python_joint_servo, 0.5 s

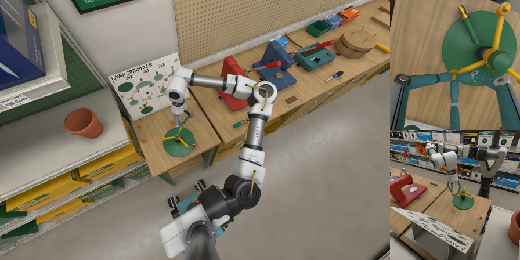R joints 115 48 -104 101 -74 90 152, 497 -166 102, -3 3 -100, 19 98 2, 2, tips 0 -12 198, 5 4 196, -4 2 196. Torso joints 303. Camera 92 -38 906, 37 -20 -91, -48 -88 0
arm.servo_j([2.012, 0.840, -1.807, 1.757, -1.287, 1.565, 2.647])
arm.gripper.move(0.002)
arm.move_thumb(0.000, -0.012, 0.198)
arm.move_index(0.005, 0.004, 0.196)
arm.move_middle(-0.004, 0.002, 0.196)
torso.move(0.303)

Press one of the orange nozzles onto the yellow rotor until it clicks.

arm.servo_j([2.032, 0.834, -1.803, 1.772, -1.297, 1.579, 2.669])
arm.gripper.move(0.004)
arm.move_thumb(0.000, -0.012, 0.197)
arm.move_middle(-0.004, 0.001, 0.196)
